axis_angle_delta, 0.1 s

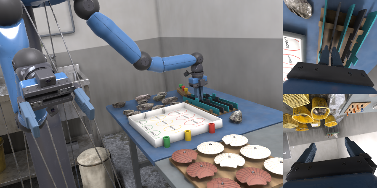R 459 -452 347, 77 -47 -43, 52 85 0, 94. L 459 606 50, 0 0 -100, 66 75 0, 13. Base. Camera 800 -798 501, -43 86 -26, 90 41 -13

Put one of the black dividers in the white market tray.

right position: 0.0 0.0 0.0
left position: 0.0 0.0 0.0; gripper: 0.0
base: 0.0 0.0 0.0
